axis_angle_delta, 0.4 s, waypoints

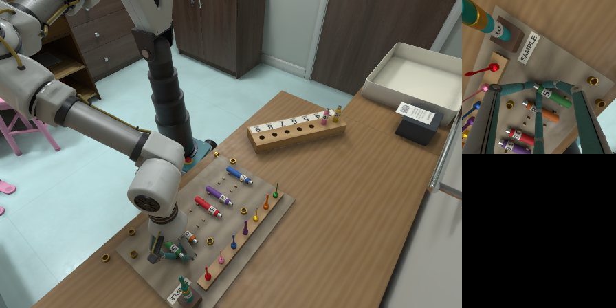R 464 -590 21, 1 0 -100, -98 20 -1, 19, tips 0 -17 199, 13 7 201, -13 7 201. Base. Camera 724 -790 724, -31 60 -74, 89 45 -1

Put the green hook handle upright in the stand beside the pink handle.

position: 0.3 0.9 3.7; rotation: -0.28 -0.96 0.00 3.7; gripper: 0.4; thumb: 0.0 0.4 -0.1; index: -1.0 -0.4 -0.3; middle: 1.1 -0.4 -0.4
base: 0.0 0.0 0.0
